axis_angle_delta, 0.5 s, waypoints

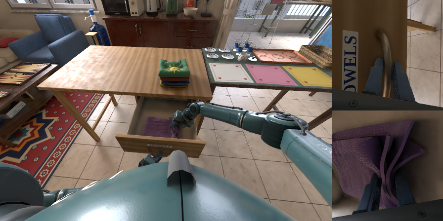R 522 -3 670, 5 50 -86, 3 -87 -50, 23. L 343 57 668, 79 -39 -47, -43 20 -88, 16. Base. Head 5 48. Camera 108 7 1271, 67 6 -74, 9 -100 0

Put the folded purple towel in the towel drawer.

right position: 0.0 0.0 0.2; rotation: 0.98 -0.06 -0.18 0.2; gripper: 4.5
left position: -0.5 0.0 -0.1; rotation: 0.74 0.25 -0.62 1.4; gripper: 0.0
base: 0.0 0.0 0.0
head: -0.1 -0.1
